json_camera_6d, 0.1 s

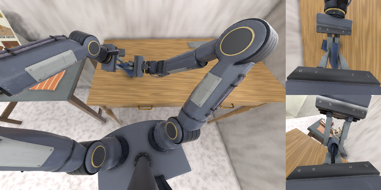R -115 -171 554, -98 -13 17, 7 -94 -34, 7. L -121 -164 524, 28 -2 96, -13 99 5, 32. Base. Camera 1344, 0 -48 -88
{"right": {"position": [-0.115, -0.171, 0.554], "rotation": [-0.207, 0.321, -0.924, 0.069, -0.938, -0.341], "gripper": 0.007}, "left": {"position": [-0.121, -0.164, 0.524], "rotation": [0.950, 0.137, -0.280, -0.127, 0.990, 0.053], "gripper": 0.032}, "base": [0.000, 0.000, 0.000]}

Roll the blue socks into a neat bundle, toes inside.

{"right": {"position": [-0.115, -0.171, 0.555], "rotation": [-0.207, 0.320, -0.925, 0.069, -0.938, -0.340], "gripper": 0.000}, "left": {"position": [-0.122, -0.165, 0.516], "rotation": [0.950, 0.136, -0.279, -0.126, 0.991, 0.054], "gripper": 0.032}, "base": [0.000, 0.000, 0.000]}
